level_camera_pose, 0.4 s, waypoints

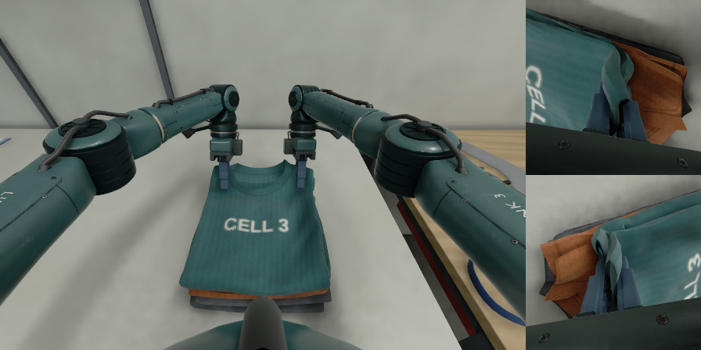R 97 417 436, -1 90 -43, 1 -43 -90, 8. L -98 413 429, -3 91 -41, 0 41 91, 9. Base. Head 0 42. Camera 1334, 0 67 74, 100 0 0
R524604359499590457501457410008 L475603357497591459500541591009 B500500500 E500500

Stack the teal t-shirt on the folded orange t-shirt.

R525605359499590457501457410008 L476604357497591459500541591008 E500499
